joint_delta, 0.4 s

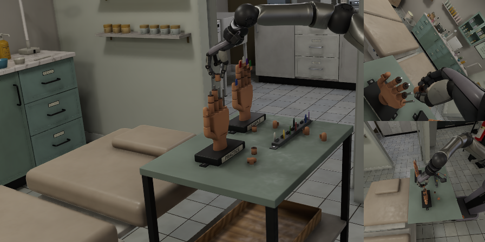R joints 124 26 71 78 -85 -67 45, 601 -32 1126, -1 0 -100, 99 13 -1, 11, tips 12 28 104, 20 52 105, 5 51 105, -8 36 47. Torso joints 754. Base. Camera -180 1204 1468, 57 -76 -31, -81 -58 -8

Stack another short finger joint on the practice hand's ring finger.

R494503491510490515510489t501509497i499495498m500495498r500500500 B500500500
